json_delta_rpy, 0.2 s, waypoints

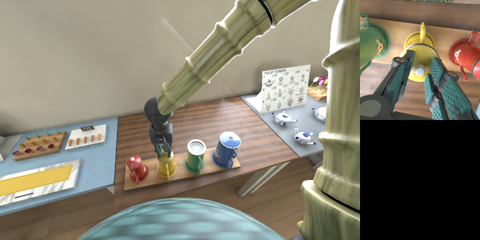R 451 55 980, 0 0 -100, 1 100 0, 28. Base. Camera 131 -3 1489, 70 -2 -71, -3 -100 0

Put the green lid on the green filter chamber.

{"arm": {"position": {"x": 1.2, "y": -0.2, "z": 8.8}, "rotation": {"roll": -0.3, "pitch": 0.4, "yaw": 0.0}}, "base": {"forward": 0.1, "left": 0.0, "turn_left": 0.0}}
